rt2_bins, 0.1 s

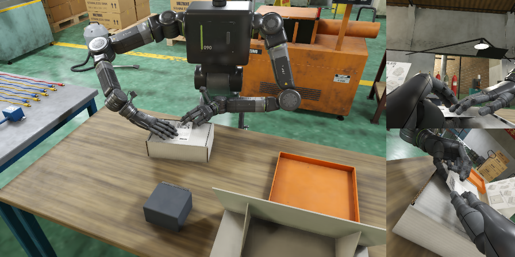R 406 -222 46, 3 19 -98, 9 98 19, 32, tips 56 104 74, 27 144 93, 4 157 98, -18 146 95, -40 123 85. L 359 -104 105, 59 -73 -36, -68 -21 -70, 21, tips 13 -28 123, 23 -64 126, 7 -66 125, -10 -41 59, -22 -41 53. Base. Camera 1310 137 778, -79 -17 -59, -18 98 -4

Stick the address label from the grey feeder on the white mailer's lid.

0 128 128 128 128 128 128 211 128 128 128 128 128 128 128 127 128 128 128 128 128 128 128 128 128 128 128 128 128 130 129 129 128 128 128 128 128 128 128 128 128 128 128 128 128 128 128 128
